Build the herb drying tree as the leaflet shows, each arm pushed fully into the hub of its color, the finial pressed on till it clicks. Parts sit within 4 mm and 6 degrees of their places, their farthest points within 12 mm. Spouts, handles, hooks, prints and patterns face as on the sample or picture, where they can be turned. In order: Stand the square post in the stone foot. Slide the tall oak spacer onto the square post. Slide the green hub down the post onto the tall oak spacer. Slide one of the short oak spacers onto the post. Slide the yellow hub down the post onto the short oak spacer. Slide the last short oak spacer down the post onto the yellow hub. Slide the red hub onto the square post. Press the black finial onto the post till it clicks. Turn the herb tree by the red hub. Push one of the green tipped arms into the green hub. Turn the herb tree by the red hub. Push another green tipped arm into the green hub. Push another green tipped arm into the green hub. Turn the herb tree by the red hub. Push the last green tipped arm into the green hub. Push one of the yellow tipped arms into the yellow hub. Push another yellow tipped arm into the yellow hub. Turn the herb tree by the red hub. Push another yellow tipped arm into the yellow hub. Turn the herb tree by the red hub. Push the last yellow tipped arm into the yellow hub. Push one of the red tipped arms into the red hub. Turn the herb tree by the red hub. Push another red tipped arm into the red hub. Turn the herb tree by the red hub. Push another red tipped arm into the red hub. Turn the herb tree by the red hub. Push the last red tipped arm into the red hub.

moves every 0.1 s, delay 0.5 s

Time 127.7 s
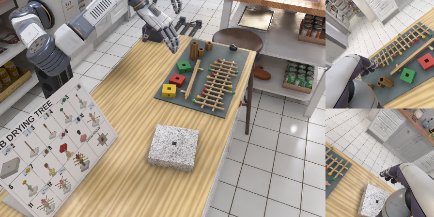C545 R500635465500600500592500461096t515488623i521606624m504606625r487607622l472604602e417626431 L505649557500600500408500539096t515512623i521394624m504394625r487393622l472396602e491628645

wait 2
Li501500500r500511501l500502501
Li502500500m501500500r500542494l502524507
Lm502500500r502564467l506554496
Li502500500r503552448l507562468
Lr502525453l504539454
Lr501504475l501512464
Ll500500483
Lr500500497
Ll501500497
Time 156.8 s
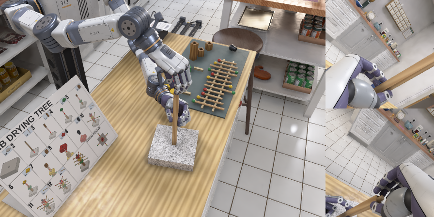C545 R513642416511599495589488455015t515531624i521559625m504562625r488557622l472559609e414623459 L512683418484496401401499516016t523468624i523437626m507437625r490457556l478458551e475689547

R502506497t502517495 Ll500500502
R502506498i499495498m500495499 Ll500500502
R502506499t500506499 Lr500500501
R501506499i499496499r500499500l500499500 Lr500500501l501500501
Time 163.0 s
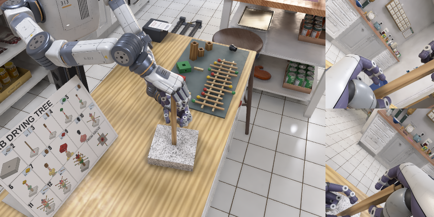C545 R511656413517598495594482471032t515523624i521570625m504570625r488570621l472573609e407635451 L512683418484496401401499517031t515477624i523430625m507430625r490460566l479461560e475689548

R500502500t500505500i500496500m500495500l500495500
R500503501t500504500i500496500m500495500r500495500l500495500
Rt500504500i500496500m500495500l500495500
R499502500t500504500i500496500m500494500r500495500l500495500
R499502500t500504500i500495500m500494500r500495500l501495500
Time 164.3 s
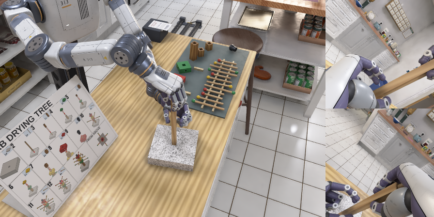C545 R510657414517598495594482471013t515531625i521559626m504560626r488557622l472558609e406636450 L512683418484496401401499517031t515477624i523430625m507430625r490460566l479461560e475689548

R502503502m501489496
R501505501t503524491i499486495
R501508499t503527489i499485494m501488495
R501510499500500500500t504530487i499483493m501487494
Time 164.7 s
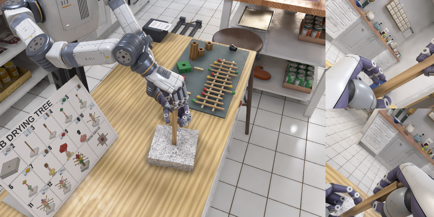C545 R512658416517598495594483471010t515534624i520559625m503559626r488552622l473555609e407636451 L512683418484496401401499517031t515477624i523430625m507430625r490460566l479461560e475689548

R502512498t504531486i499482492m501486493
R502514498t504530486
R502516497
R501517497
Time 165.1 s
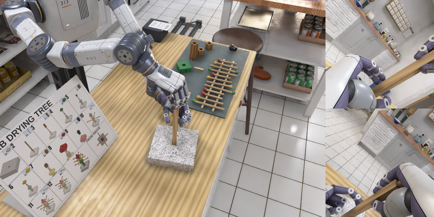C545 R512658417517598495594482472010t515535624i521559625m504560626r488552622l473555609e407637451 L512682418484496401401499517031t515477624i523430625m507430625r490460566l479461560e475689548

R501519497t504530486i500481493m501487495
R501521496
R501523496
R501525496
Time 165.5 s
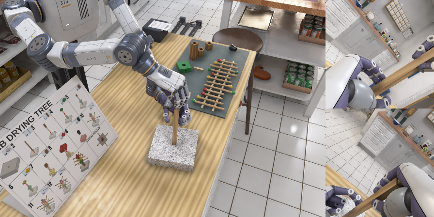C545 R513658417518598494594481472009t515536623i520560625m504560626r488552622l473555609e407637451 L512682418484496401401499516031t515477624i523430625m507430625r490460566l479461560e475689548

R502526496e497507498
R502528496
R502529495
R502529496
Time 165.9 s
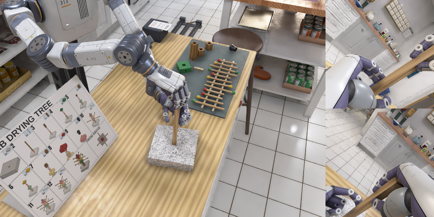C545 R513659417519598494594480472006t516538623i524561626m504558626r488552622l473555609e407638451 L512682418484496401401499517031t515477624i523430625m507430625r490460566l479461560e475689547

R502529495
R502529496
hold
R503526496
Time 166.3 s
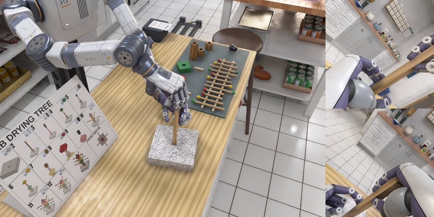C545 R512660417518598494594481472006t516538622i524561626m504557626r488552622l473555609e406638451 L511682418484496401401499517031t515477624i523430625m507430625r490460566l479461560e475689547

hold
hold
hold
R501524495
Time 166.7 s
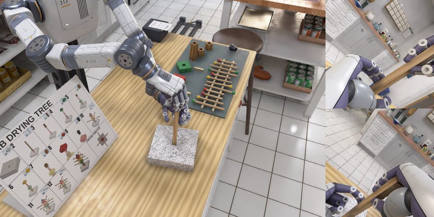C545 R512662417518598494594481472006t516538622i524561626m504557626r488552622l473555609e406639451 L511682418484496401401499517031t515477624i523430625m507430625r490460566l479461560e475689548

R500525494
R500526493
R500527493
R501528494
R501529494
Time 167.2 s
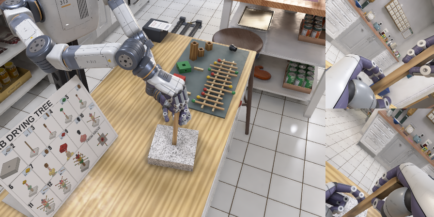C545 R512662417518598494594481472006t516538622i524561626m504557626r488552622l473555609e406639451 L512682418484496401401499517031t515477624i523430625m507430625r490460566l479461560e475689548

R502530494
R502532494
R503533494
hold
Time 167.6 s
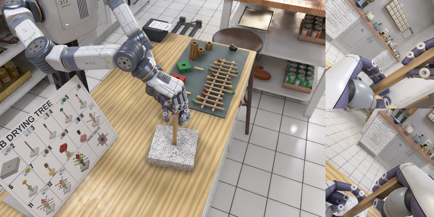C545 R512663417519598494594480472005t516539622i524561626m504556625r488552622l473555609e405640450 L512682418484496401401499517031t515477624i523430625m507430625r490460566l479461560e475689548

R504505495501500501500
R503505496
hold
hold
hold
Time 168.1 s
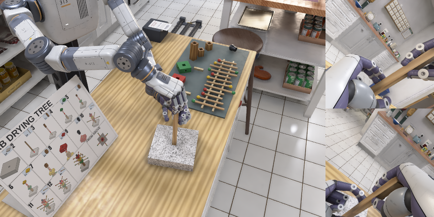C545 R512663417519598494594480472005t516539622i524561626m504556625r488552622l473555609e405640450 L511681419484496401401500517031t515477624i523430625m507430625r490460566l479461560e475689548

hold
R502501499500500500500
hold
R501502499
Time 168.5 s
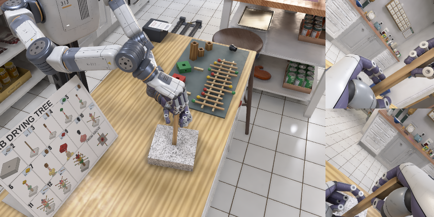C545 R512663416517598495594482471005t517538623i524562626m504555625r488552622l473555609e406639450 L512683417484496401401499517031t515477624i523430625m507430625r490460566l479461560e476689547

hold
hold
hold
R501501500500500500500
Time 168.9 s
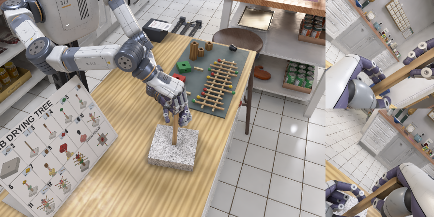C545 R512663416517598494594482471005t517538623i524562626m504555625r488552622l473555609e406639450 L512682418484496401401499517031t515477624i523430625m507430625r490460566l479461560e476689547

hold
hold
hold
R500501499
R500500500500500500500
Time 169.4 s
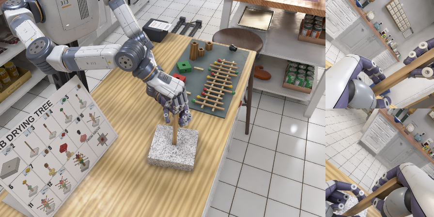C545 R512663416517598494594482471005t517539623i524562626m504555625r488552622l473555609e406639450 L512682418484496401401499517031t515477624i523430625m507430625r490460566l479461560e475689548

hold
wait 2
R501504499t501517493i497487496m500496498 L501500504
R500506498500499499500t500503499i499498499m500499499 L502501509
R500507498t500498500i500502500m500502500r500502500l500502500 L503502517
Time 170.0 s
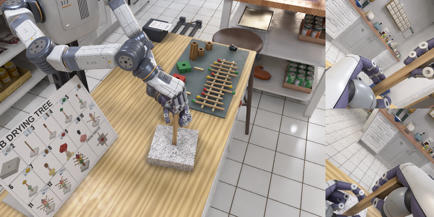C545 R512663416516599494594483471005t517539623i524562626m504555625r488552622l473555609e406639450 L512683418484496401401499517031t515477624i523430625m507430625r490460566l479461560e475689548

Rt500496500i501504500m500504500r500504500l500504500 L505502524e512514526
R501505498t500492501i500507500m500508500r500512500l500511500 L506498531501501499500e518515534
R501505499501500500500t499477501i499518499m500523501r500522500l500521500 L506491538502502499500t500506500i500493500m500494500e524512541
R501504499t499468501i498526498m501539498r500527501l499527501 L506481543504504498500e536500547
R500503499t499470500i498525498m501529500r500530500l499528498 L505473546505505498500e541490550
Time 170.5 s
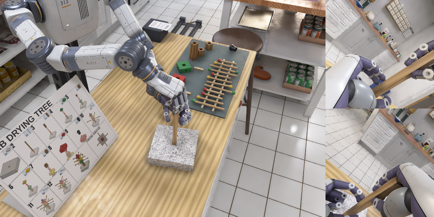C545 R512663416517598494594482472007t517537623i524564626m504555625r488553622l473555609e406639450 L513683421484496401401499516031t515477624i523430625m507430625r490460566l479461560e478691551

R500501499t499482500i498514499m500518499r500520500l500519497 L505467548506506497500
R500498499500501500500i499505500m500504501r500512499l501510497 L504464548506507496500
R500490500500502500500 L504462548506507496500
R499481500500504500500 L504462549506507496500
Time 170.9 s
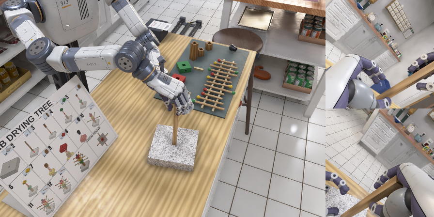C545 R512663416517598495594482472047t516517624i523581626m504577626r488574622l472576610e406640450 L515679435482499402402500518040t515480624i523425625m507426625r490460566l479461560e487695566

R499469501500505500500 L504461550507507496500
R498463501500506500500 L505461550507507496500e528443553
R497459501500507500500 L505460549506507496500e521441553
R494460501500507500500 L506460549506507497500
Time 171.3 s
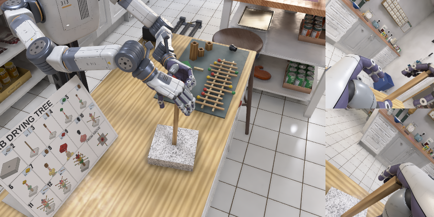C545 R512662416517598495594482470080t515499624i521595625m504595625r488594622l472595607e406639450 L516666454474508404404502526044t515482624i523423625m507424625r490460566l479461560e504684587

R487462502500505501500 L505461549506507497500
R477465502500504501500 L505462549506507496500
R463470503501502502500 L505469549506507496500
R453475503502501504500e463491480 L507477548507507496500
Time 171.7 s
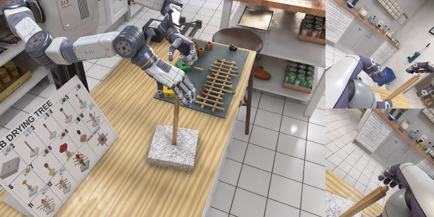C545 R511649416517598494591482463080t515499624i521595625m504594625r488595622l472594607e407631451 L517652474466519408407505535044t515482624i523423625m507424625r490460566l479461560e516663607

R446482502503500507500e461492481 L510493547507507497500
R444486503504499509500e463493484 L514508545507507497500
R448491503504499509500e468496487 L518524544506507497500
R456492503504499508500e473496491 L520532543506507496500
